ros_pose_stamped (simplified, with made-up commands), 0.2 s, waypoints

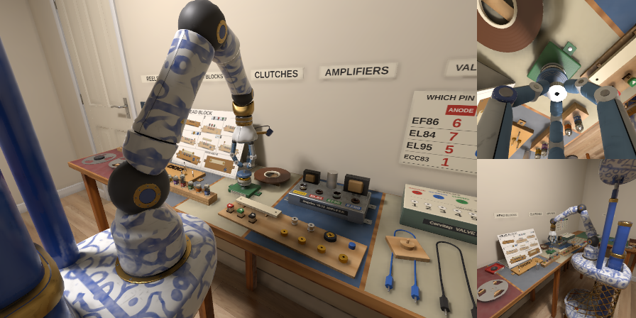R 506 49 897, 0 -1 -100, -99 -11 0, 22, tips 0 -19 146, 17 10 146, -16 9 146. Base. Camera -156 -399 1220, 76 55 -35, 57 -82 -4
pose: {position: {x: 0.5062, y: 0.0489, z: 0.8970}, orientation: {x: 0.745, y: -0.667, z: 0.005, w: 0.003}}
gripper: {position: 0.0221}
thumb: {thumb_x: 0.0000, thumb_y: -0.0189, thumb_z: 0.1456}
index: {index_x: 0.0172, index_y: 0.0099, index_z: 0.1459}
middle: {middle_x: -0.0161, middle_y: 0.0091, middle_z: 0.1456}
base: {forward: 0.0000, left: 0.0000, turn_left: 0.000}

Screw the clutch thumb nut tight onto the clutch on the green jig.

pose: {position: {x: 0.5063, y: 0.0597, z: 0.8875}, orientation: {x: 0.757, y: -0.654, z: 0.003, w: 0.000}}
gripper: {position: 0.0075}
thumb: {thumb_x: 0.0000, thumb_y: -0.0119, thumb_z: 0.1426}
index: {index_x: 0.0052, index_y: 0.0029, index_z: 0.1409}
middle: {middle_x: -0.0051, middle_y: 0.0041, middle_z: 0.1406}
base: {forward: 0.0000, left: -0.0002, turn_left: 0.000}
